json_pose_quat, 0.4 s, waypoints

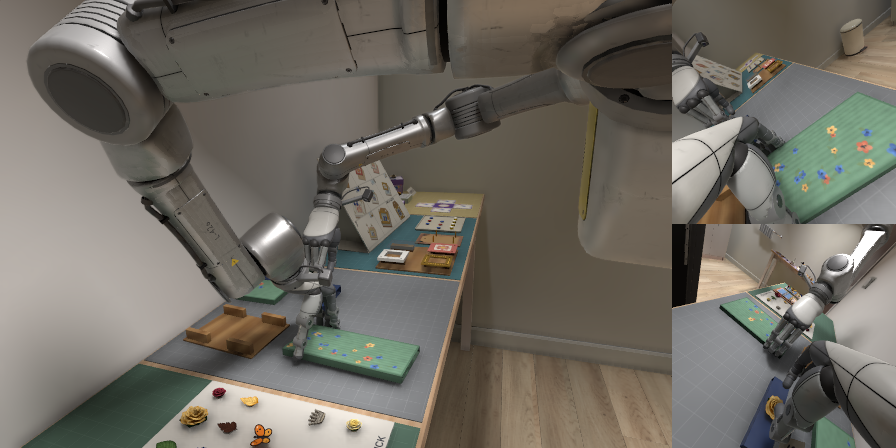R 624 -175 65, 0 0 -100, -25 97 0, 12, tips 16 31 123, 18 71 124, 7 47 80, -11 44 71. L 529 -10 20, 0 5 -100, -16 99 5, 104, tips 9 11 132, 25 -110 135, 7 -110 135, -11 -110 132. Camera 97 542 426, 55 -79 -27, -83 -56 -4
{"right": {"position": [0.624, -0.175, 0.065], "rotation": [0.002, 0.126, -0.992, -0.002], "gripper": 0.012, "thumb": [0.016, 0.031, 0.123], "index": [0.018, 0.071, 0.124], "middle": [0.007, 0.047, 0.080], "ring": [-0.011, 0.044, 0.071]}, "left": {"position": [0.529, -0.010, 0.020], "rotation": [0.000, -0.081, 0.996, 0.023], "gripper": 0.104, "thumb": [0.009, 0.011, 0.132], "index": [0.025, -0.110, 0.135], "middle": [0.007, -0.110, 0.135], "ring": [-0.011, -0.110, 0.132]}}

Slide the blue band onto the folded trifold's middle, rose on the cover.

{"right": {"rotation": [0.000, 0.125, -0.992, -0.001], "gripper": 0.029, "thumb": [0.013, 0.019, 0.130], "index": [0.017, 0.089, 0.127], "middle": [0.006, 0.051, 0.091], "ring": [-0.011, 0.044, 0.076]}, "left": {"position": [0.529, -0.010, 0.019], "rotation": [0.000, -0.081, 0.996, 0.025], "gripper": 0.090, "thumb": [0.005, -0.002, 0.134], "index": [0.024, -0.106, 0.136], "middle": [0.007, -0.107, 0.136], "ring": [-0.011, -0.107, 0.132]}}
